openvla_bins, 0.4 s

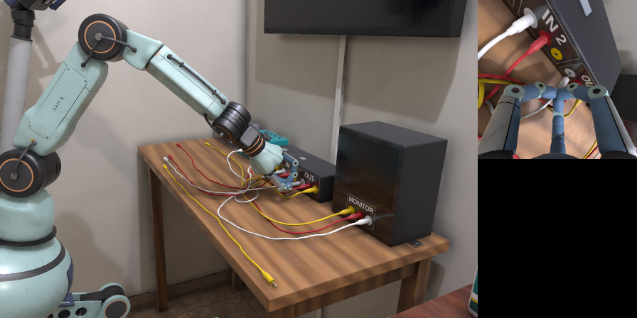R 139 68 1071, 62 64 46, 64 -8 -77, 0, tips 0 -9 133, 5 3 131, -8 6 134. Base. Camera 436, 1 -95 -31

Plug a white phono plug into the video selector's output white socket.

131 128 129 128 128 128 14 128 129 127 127 127 126 130 127 126 128 128 128
